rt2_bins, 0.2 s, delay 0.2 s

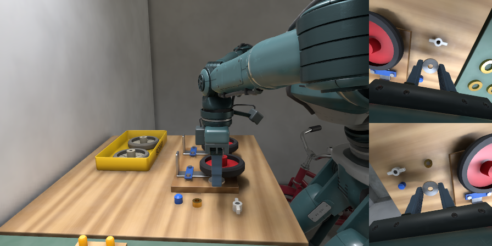R 359 -215 875, 1 -1 -100, 2 100 -1, 35. L 361 207 875, 0 0 -100, 1 100 0, 35. Base. Camera 369 771 1137, 10 -97 -24, -99 -10 -3

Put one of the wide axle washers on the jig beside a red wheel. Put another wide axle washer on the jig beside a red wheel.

0 127 141 160 128 128 128 253 126 115 160 128 128 128 253 128 128 128
